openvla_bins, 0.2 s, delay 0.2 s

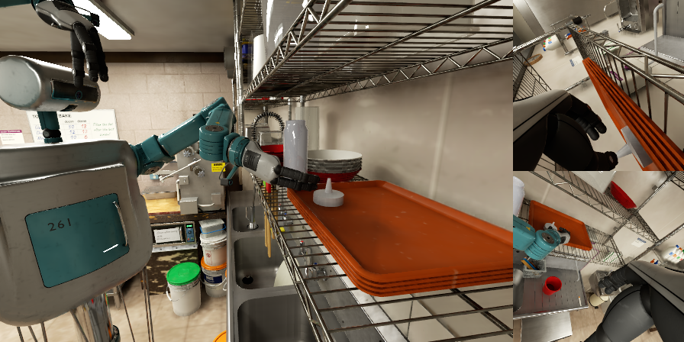R -324 -178 449, 3 97 23, 79 12 -60, 96, tips 15 -12 123, 21 106 124, 4 106 125. L 103 19 478, 94 24 24, -19 -22 96, 29, tips 15 -25 124, 21 -69 125, 4 -69 125. Camera 1769, -3 -97 -23

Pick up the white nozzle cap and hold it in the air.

128 128 128 128 128 128 255 128 128 128 128 128 128 128 128 128 141 131 132 128 128 128 57 128 124 128 128 133 128 128 132 128
